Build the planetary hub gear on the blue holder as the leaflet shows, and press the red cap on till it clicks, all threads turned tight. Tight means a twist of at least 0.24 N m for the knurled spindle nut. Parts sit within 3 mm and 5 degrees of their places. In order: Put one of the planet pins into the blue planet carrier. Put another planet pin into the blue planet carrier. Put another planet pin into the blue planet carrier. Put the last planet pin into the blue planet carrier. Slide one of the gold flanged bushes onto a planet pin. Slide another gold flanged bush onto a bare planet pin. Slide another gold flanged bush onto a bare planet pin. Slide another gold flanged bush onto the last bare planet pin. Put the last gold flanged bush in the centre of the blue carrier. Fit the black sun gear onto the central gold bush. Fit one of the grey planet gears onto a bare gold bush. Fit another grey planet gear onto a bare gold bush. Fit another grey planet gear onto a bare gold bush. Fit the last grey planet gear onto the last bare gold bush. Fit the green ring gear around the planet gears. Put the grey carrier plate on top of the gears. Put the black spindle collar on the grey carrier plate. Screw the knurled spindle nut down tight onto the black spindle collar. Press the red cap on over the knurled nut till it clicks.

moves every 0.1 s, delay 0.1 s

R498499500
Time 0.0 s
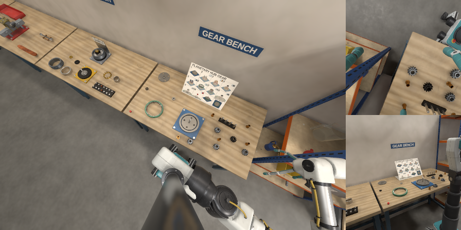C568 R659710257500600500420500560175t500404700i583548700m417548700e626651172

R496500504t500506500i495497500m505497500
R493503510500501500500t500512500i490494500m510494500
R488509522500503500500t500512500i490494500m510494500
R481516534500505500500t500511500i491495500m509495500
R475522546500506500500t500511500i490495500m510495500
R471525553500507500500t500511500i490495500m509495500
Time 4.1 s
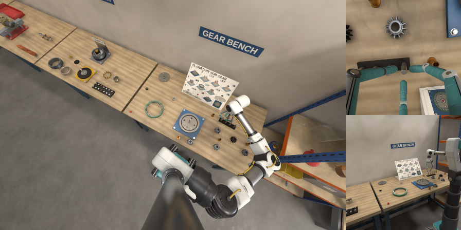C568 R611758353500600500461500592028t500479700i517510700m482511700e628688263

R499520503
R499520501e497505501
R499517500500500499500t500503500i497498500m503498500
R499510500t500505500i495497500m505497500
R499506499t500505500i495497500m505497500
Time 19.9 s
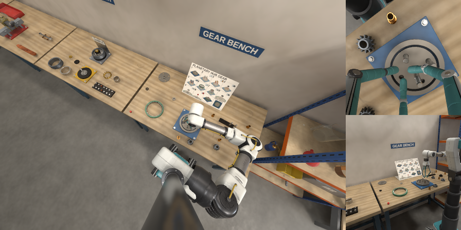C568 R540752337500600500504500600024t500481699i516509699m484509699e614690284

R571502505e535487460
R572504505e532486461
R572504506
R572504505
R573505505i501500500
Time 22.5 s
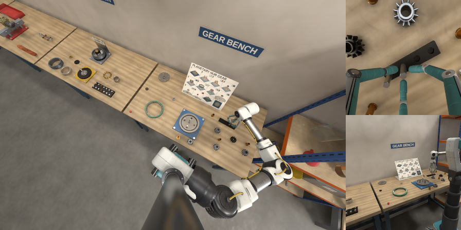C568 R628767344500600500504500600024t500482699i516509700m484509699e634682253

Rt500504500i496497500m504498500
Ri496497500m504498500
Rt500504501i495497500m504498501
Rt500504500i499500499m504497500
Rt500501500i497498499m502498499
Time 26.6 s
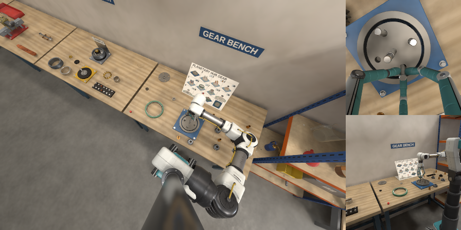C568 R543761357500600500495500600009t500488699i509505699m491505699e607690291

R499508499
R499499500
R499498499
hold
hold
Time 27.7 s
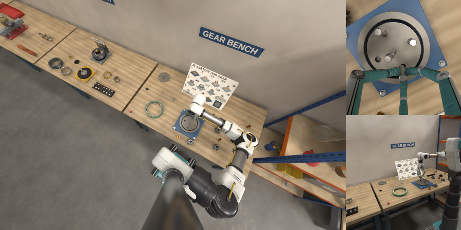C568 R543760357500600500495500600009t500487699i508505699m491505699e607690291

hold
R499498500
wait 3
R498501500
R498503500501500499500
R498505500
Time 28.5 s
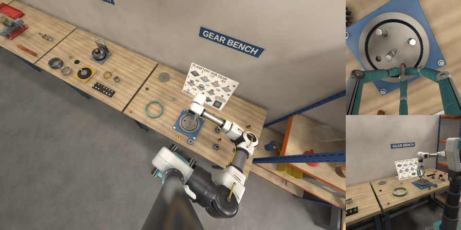C568 R543759357500600500495500600009t500487699i508505699m491505699e607690291

R498506500
R498506500i489490494m510491495
R498506500
R498506500
R498506500
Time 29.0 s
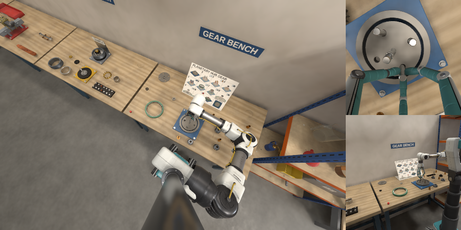C568 R543762357501600501495499600009t500487699i508504699m491505699e606691290

R499506500
R499506500
R499506500
R499505499
hold
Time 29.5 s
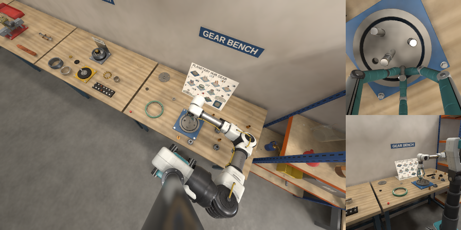C568 R543764357500600501495499600009t500487699i508504699m491505699e606692290

hold
R499500500
Rt500511496i490490495m510492496
hold
hold
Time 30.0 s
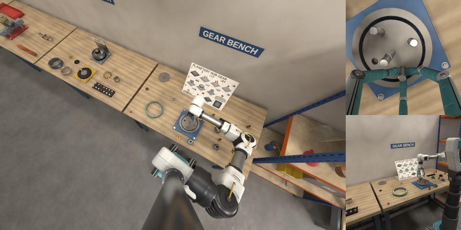C568 R543765357500600501495499600009t500487699i508504699m491505699e606693290

Rt500506498i495495498m505496498
R499497500499500501500t500500501i499500500m500500499
R499491500t500499500i501501500m499500500
R500482499
R507470498t500500499m499500500
R517461496t500499500i501500500m499501500
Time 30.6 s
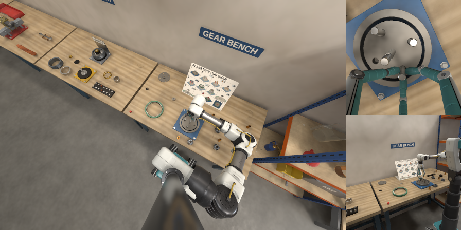C568 R543762357499600500495500600013t500485699i510506699m490506699e607691290

R534464493t500493500i508504500m494504500
R550473490t500494500
R561485487t500497500m495503500e537484467
R567494486
R569500486
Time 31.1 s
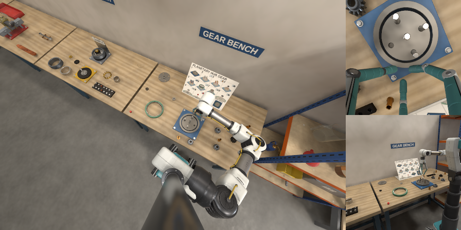C568 R557752354499600500495500600027t500479699i517510699m484509699e616686284

R569503486
R568504485
R568504486
R568504486
R569504486
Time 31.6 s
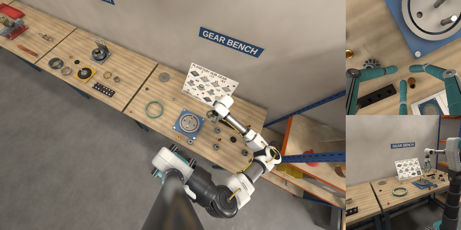C568 R584753349499600500495500600027t500480699i518510699m483510699e628683268

R569505485e518491465
R569504486e516490468
R569504486
R568504486
R565506486
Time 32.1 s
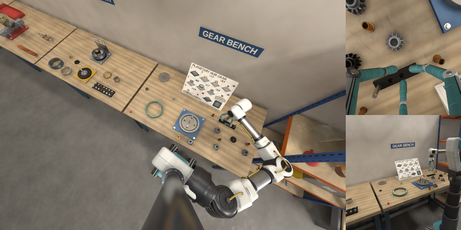C568 R612755344499600500495500600027t500480699i518510699m483510699e635679255

R560508487
R546511490
R532512493
R516509496
R507505498
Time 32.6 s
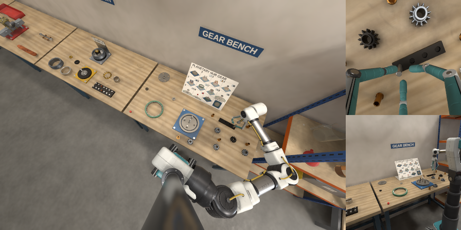C568 R634759339499600500495500600027t500480699i518510699m483510699e637679248

hold
hold
hold
hold
R498505500
R498512500500500499500
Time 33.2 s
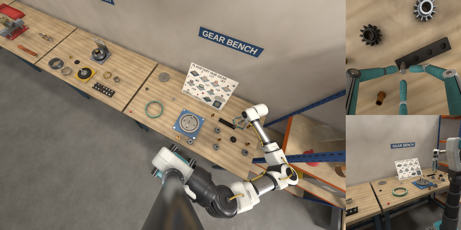C568 R636760339499600500495500600027t500480699i518510699m483510699e637679247

R498518499
R498519499t500502500i498499500m501499500
R498514499t500504500i496498500m503498500
R498508500t500504500i496498500
Rt500504500i496498500m503499500
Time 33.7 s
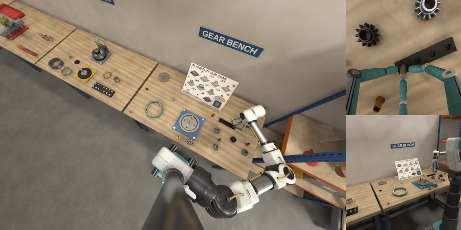C568 R636767339500600500495500600024t500482699i516509699m484509699e636682248

Rt500504500i496498500m503499500
R499499500t500504500i496498500m503498500
Rt500504500i496498500m503498500
Rt500504500i496498500m503498500
Rt500501500i499499500m501500500
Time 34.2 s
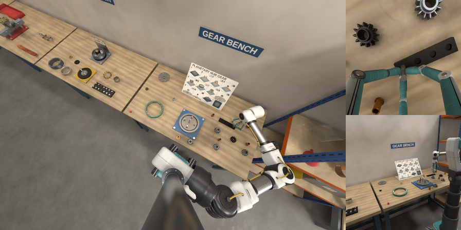C568 R636768339500600500495500600012t500488699i510506700m488507699e635682248

Rt500504498i494496497m506497498
Rt500508497i489493495m511494496
R498498499t500510496i486492494m513492494
R498492499e502494498
R497484499
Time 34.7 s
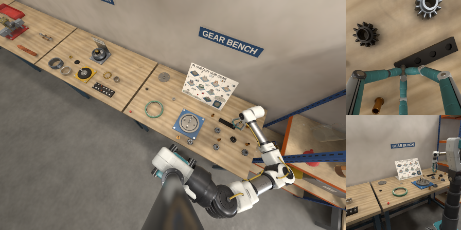C568 R636768339500600500495500600009t500490699i509505699m489506699e635682248

R489476500501498500500m512493495
R476472501500496500500
R457475501500494500500
R442481501500491500500
R431488501500489500500
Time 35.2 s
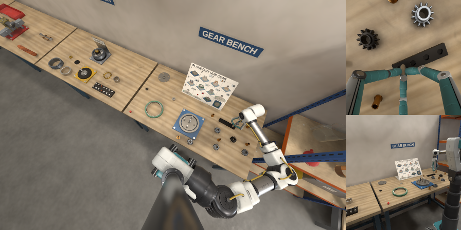C568 R630760339500600500492500600009t500490699i509505699m490506699e636679248

R426492501500488500500e495504515
R425495501500487500500e493505519
R425496501500487500500e492505521
R425496501499486500500
R425496501499486501500
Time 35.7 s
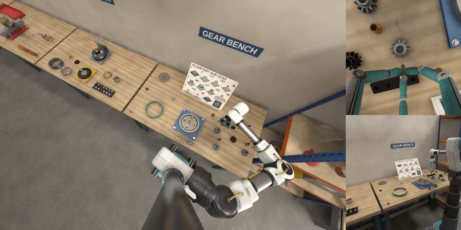C568 R603757340501600501476500597009t500490698i509505699m490506699e634681254

R425497501500486501500
R425497501500487501500
R425497501500487500500
R425497501500487500500
R427499501500488500500
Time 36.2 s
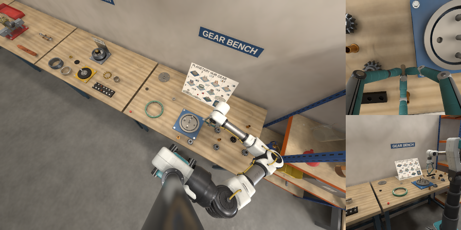C568 R574756340500600500459500591009t500490698i509505699m490506699e628685267

R432501501500490501500
R446505500500492501500
R462509500e484506518
R479508500500497500500e491504509
Re496501504
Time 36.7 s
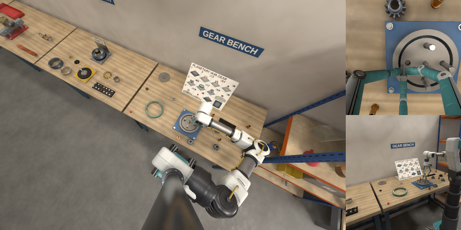C568 R550757340500600500447500585009t500490698i509505699m490506699e618689279

hold
hold
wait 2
R498501500
R498503500
R498505500t500508497i486494494
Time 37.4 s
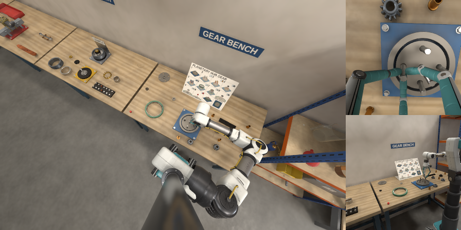C568 R548759340500600500446500584009t500490698i509505699m490506699e617689280

R499506500
R499506500
R499506500
R499506500
R498506500
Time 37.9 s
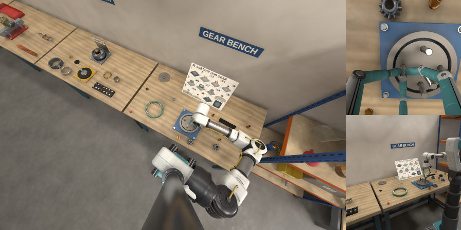C568 R548762341500600500446500584009t500490698i509505699m489506699e617691280

R498506499
R498506499
R499506500
R499505500
hold
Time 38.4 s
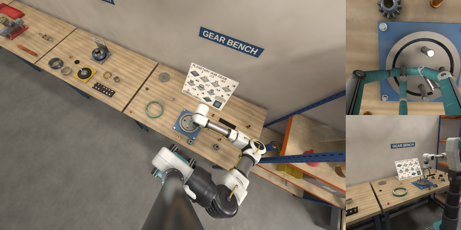C568 R548764340500600500446500584009t500490698i509505699m489506699e616692280

hold
Ri487493495m514494495
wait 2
Rt500504499i494497498m507497498
R499499500t500501500i499500500m500499500
R499492500t500499500i501501500m499500500
R500484501i499500500
R508471505500500499500i500500499
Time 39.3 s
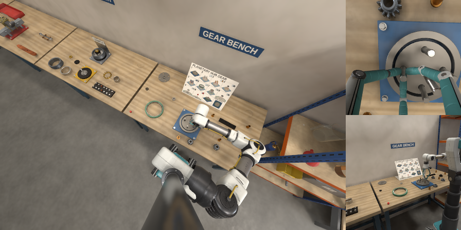C568 R548765341500600500446500584012t500489699i510506699m488507699e616692280

R518463511t500499500i501500500m499501500
R534470520t500492500i508504500m494504500
R548483527t500489500i510505500m492505500
R557499531
R561508533t500496500i503502500
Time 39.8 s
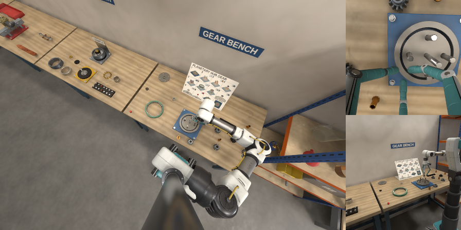C568 R557754346500600500446500584026t500481699i517510699m483510699e620685279

R561514534t500499501m499501501
R562516534e505494497
R559518533
R554519530
R541519523
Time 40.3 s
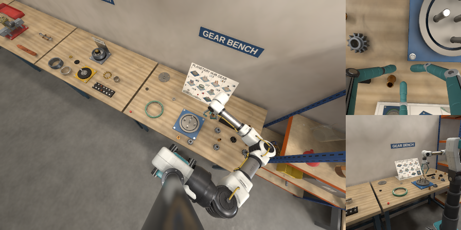C568 R581759359500600499446500584034t500477700i520511699m480512700e622683277

R528517515
R515512508
hold
R501502501
hold
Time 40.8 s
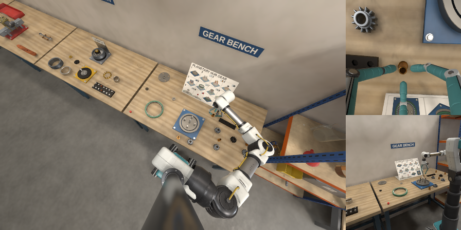C568 R593766365500600500446500584034t500477700i520511699m480512700e621683278

hold
hold
R499506500
R499513500
R499518500
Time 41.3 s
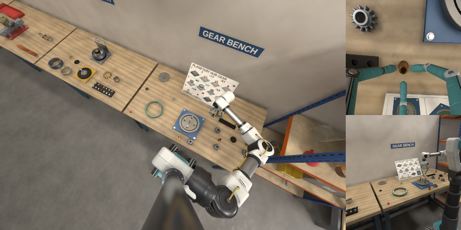C568 R593767366500600500446500584034t500477700i520511699m480512700e621684278

R499519500500500501500t500503500i498499500m503498500
R499514500t500505500i496498500m505497500
Rt500505500m505497500
R498503499t500505500i496498500m505497500
Rt500505500i497498500m505497500
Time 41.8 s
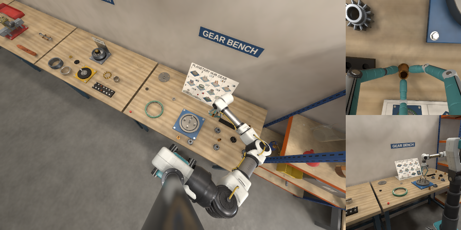C568 R594773366500600500446500584024t500482700i516510699m485509700e619687278

Rt500505500i497498501m505497500
Rt500505500i497498501m501499500
Rt500501500i499500500m502499499
Rt500505498i493496497m508495497
Rt500509496i488493494m514492494
Ri489493495m513492495
R499498500m512493495
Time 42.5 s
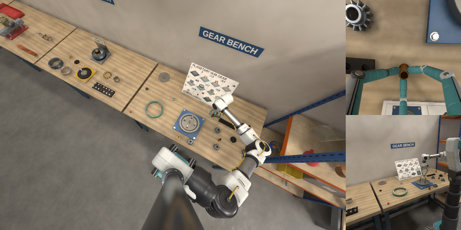C568 R593773365499600500446500584016t500487699i513508699m488507700e619687278

R498491500500500499500
R497482499
R492467495500498499500
R485456488499496499500e511480496
R473453479500493500500e513479493
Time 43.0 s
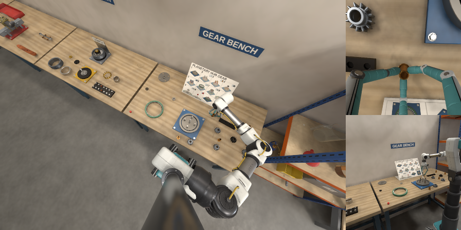C568 R592767365500600500445500584015t500487699i513508699m489507699e621684277

R463457470499490500500
R453467462499487500500
R448476458499486500500
R445484456499485500500t500509497i487492495m513493495
R443489456499484500500t500511497i486491495m515492495
